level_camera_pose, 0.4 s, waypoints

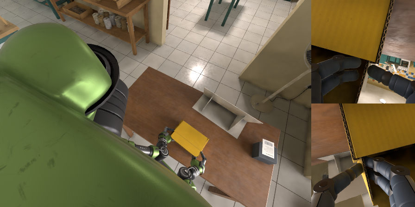R 301 935 142, 38 43 82, -85 -18 49, 0, tips 0 -7 144, 12 6 146, -12 7 147. L 148 942 287, 73 43 53, -65 18 74, 10, tips 0 15 128, 12 -12 129, -12 -13 130. Base. Camera 1810, 0 88 48, 100 0 0
R575734286538543582415482549000t500500500i500500500m500500500 L537736322573543553435518574010t500500500i500500500m500500500 B500500500

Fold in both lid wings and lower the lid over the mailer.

Rt500523487i500480489m500476487 L537736322573543553435518574082t500539517i500460517m500462516
